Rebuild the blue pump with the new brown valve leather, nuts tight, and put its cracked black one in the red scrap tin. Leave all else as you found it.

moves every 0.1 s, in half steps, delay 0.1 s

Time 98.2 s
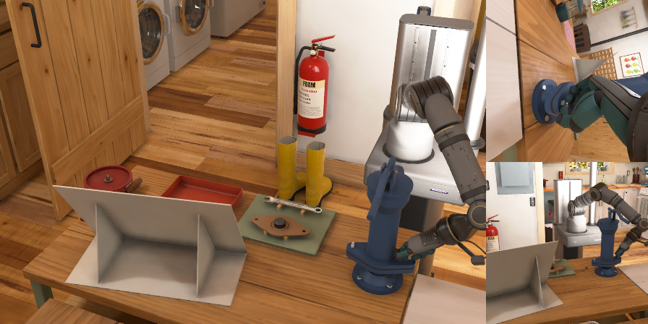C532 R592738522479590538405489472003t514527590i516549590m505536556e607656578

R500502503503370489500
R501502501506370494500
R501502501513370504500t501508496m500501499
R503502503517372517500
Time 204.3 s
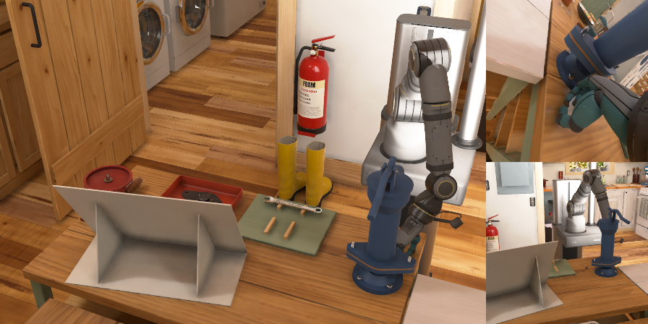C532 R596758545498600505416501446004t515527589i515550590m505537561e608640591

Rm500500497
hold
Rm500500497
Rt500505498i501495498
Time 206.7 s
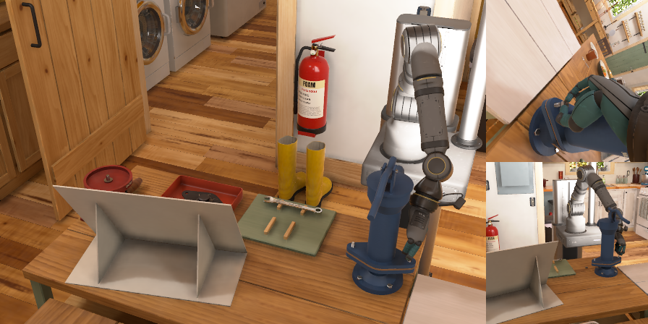C532 R592734521483598509460502408003t515528590i516550591m505538553e604634600

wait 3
R497504500t501506498i501493498
R500508500i501493497
R500512500t501507497
R500514500t501508497i501492496
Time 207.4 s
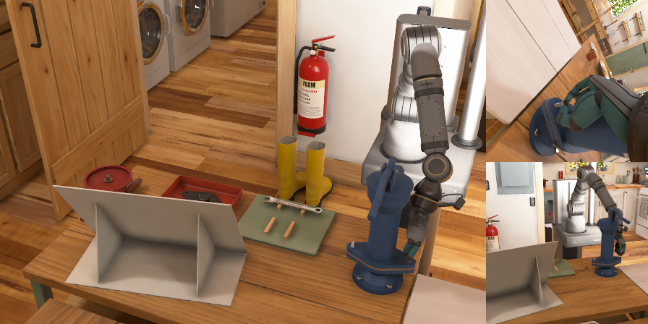C532 R592735521483598509460502408003t515528590i516549591m505538553e604635600

R500516500
R499516501500504500500
R499512501500524503500
R499506501499548504500
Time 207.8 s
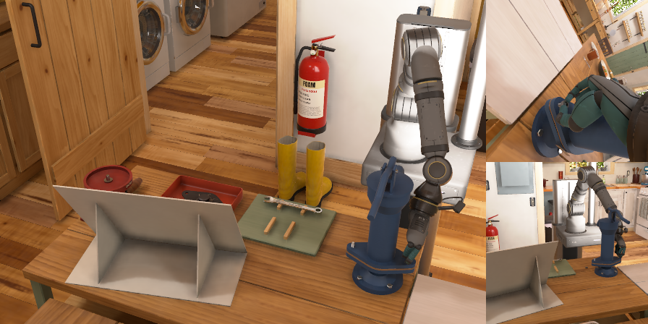C532 R593737521483598509460502408003t515528591i515549591m505538553e604636598

R499502501500568508500
R499502501502580513500
R500500500507584518500
R500500500512584522500
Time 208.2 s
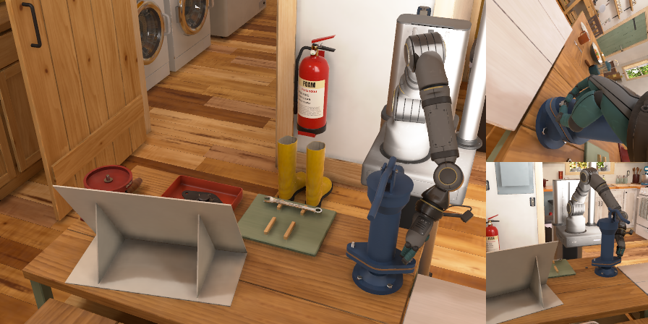C532 R592737521483598514436500423003t515528591i515549591m505538553e606638594

R500500500519582527500
R501500499523582531500
R501500499524580529500
R500500500523580528500
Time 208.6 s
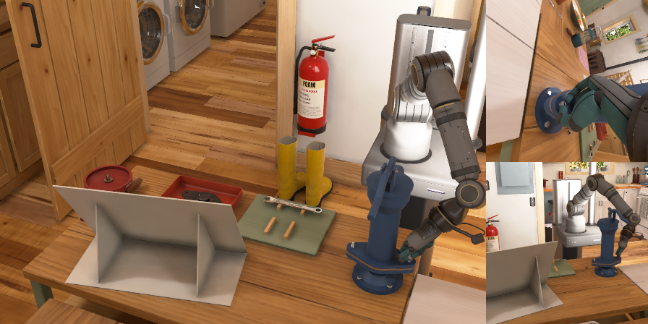C532 R592737522480594529410494457003t515527591i515548591m505538553e610648583

R500500500520578522500
R499500499519574518500
R499500499514556511500
R497500500510536507500t501506497i501495497
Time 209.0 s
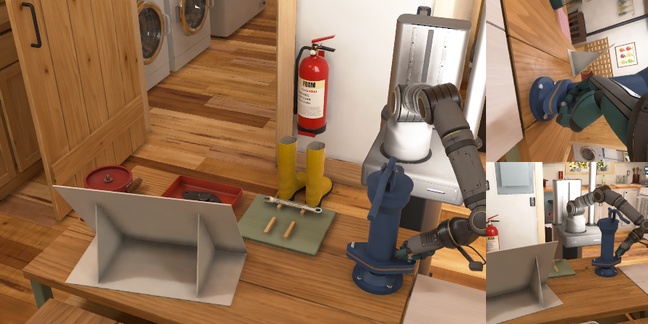C532 R593737522484587546401484495003t514527591i515549591m505538553e613664573

Rt501502499i501498499
Rt500499500i500501500
R497500500501504501500t501498500
R497500500500498500500i499502500
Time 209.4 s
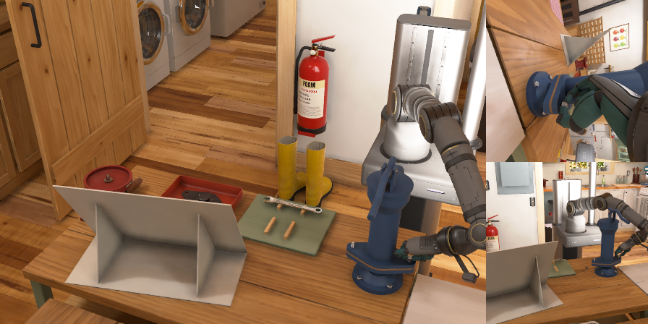C532 R593737522489585552402481510005t513526591i516549592m505538553e614673570

R499500501493472493500t500498500i499503500
R500500503486442486500t500497501i500503500
R501500504480412480500t500496500
R501498504480386475500i500501500
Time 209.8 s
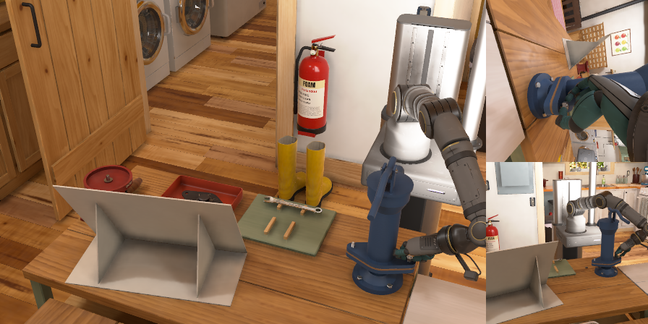C532 R592737522484587547401484495009t514524591i515552592m505538553e613662574

R503498506486366472500e481358602
R503498506494354477500t500501500i499502500m500499503
R504500507504348487500m500499506
R504502507513348498500t501502500m500500505
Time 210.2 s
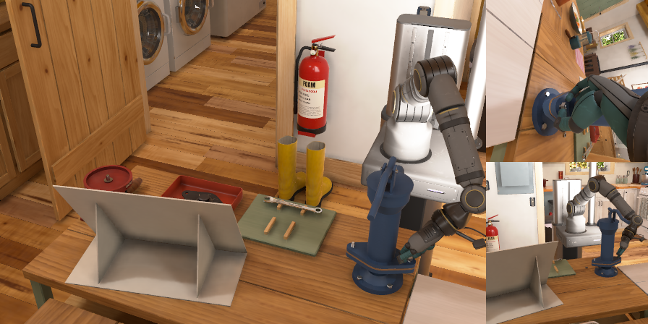C532 R592737521472592527419492442012t514521591i515553592m505537553e610646585

R506504506519348513500t501502500m500500503
R506504506522350527500
R504506504520362537500t500504500i500496500m500500504
R503506506515394534500t500500499i501495500m500500504
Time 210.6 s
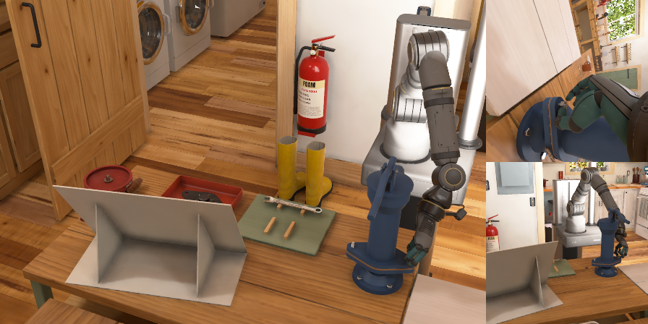C532 R592737520455589504485496401010t515523591i514555592m505537558e608636597

R501506504510430524500i501495500
R499504501504464513500t500500499i500499499
R499502499501486504500t500504499i500498498m500500499
R499500499500498500500t501507498i501495497m500500497
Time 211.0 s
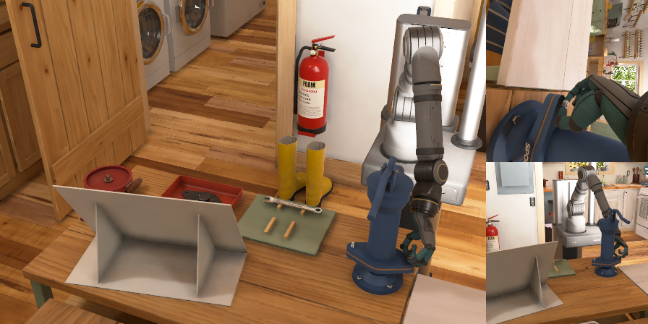C532 R592737520445582485532504405007t515524590i515551592m505537562e605635600

R499500499498514493500t500508498i501494497
R499498499496548482500m500500497
R497498500493580470500t501507498i501494498m500500497e521506484
R499498501488606463500
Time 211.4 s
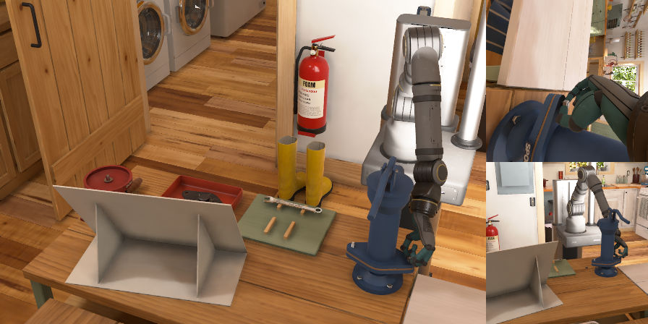C532 R592738520446583487527503404003t514527590i515549590m505537559e606635599

R497498500484618465500t501507497m500500497
R499500501486624475500i501494497
R499500501489628486500
R499500501491630494500m500500498
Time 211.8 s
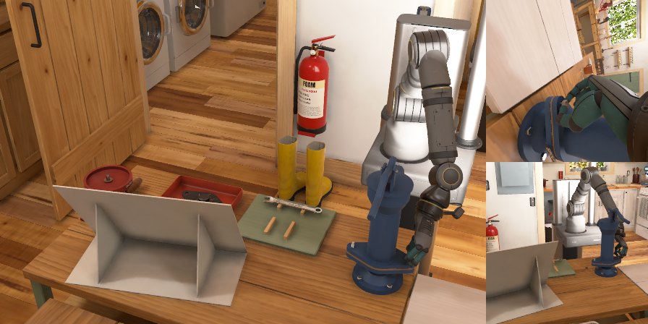C532 R592738521461592508471496404003t515527590i516548591m505537556e609637595

R500500503497632503500
R501500501503632514500
R500500500510628521500m500501498
R499498499519624527500
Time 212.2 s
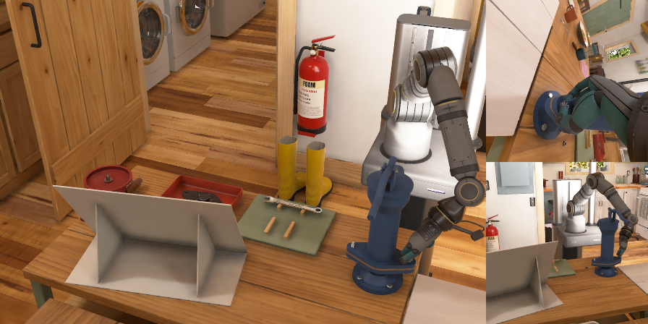C532 R592738521475592530413492451003t514527590i515548591m505537554e612650581

R499498499522614527500
R497498500520584520500
R499500501513552513500t502506498i501496498
Rt500502499i500498499
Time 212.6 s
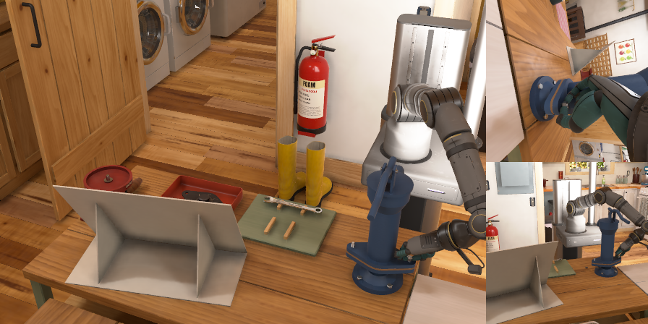C532 R593738522485586548401483499004t513527590i515549592m505538552e614667572

R499498501503512503500t500499500i500501500
R499498501501506501500t500498500
Rt500498500i500502500
Rt500497500i500502499
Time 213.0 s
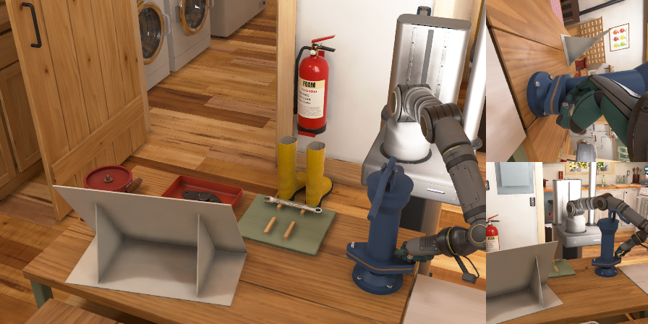C532 R593737522489585552402481510006t513526590i515550592m505538552e615673570

R499498501500502500500t500497500i500503499
Rt500498500i499504500m500499502
Rt501501500m500499506
Rm500499507
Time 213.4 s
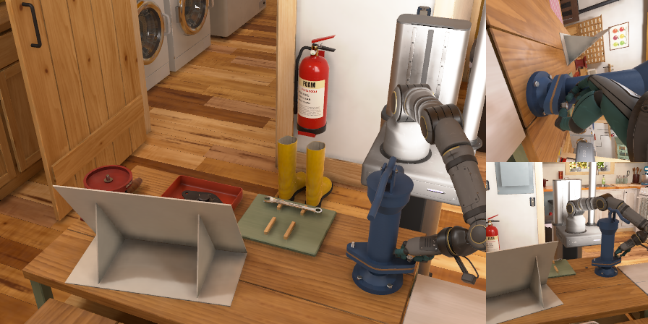C532 R593737522489584552403481511010t513523590i515553591m505538553e615673570

Rm500499506
R499500501499496499500m500500505
R499500501493470493500
R500500503487438487500
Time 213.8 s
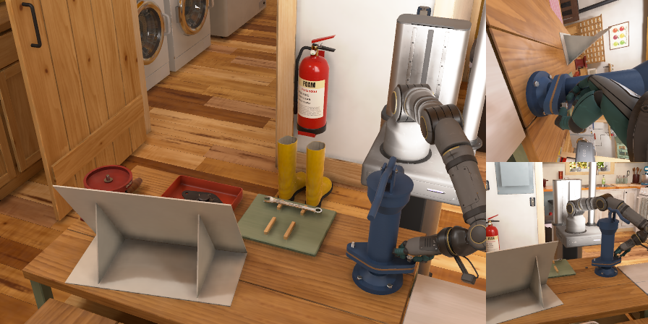C532 R593737522489585552402481511009t514524590i515555592m505536560e615673570

R500498503480410480500
R501498504480386475500
R501498504486368472500t500500501
R503500506494354477500
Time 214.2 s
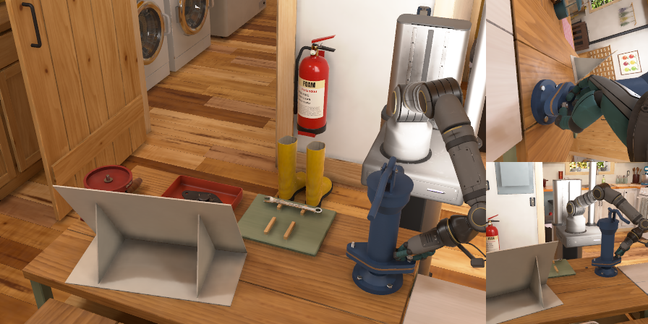C532 R592738521478589539404488475009t514524590i514555592m505536562e613656577

R504500507504348487500
R504502507513346498500
R503502506519348513500
R503504506522350527500
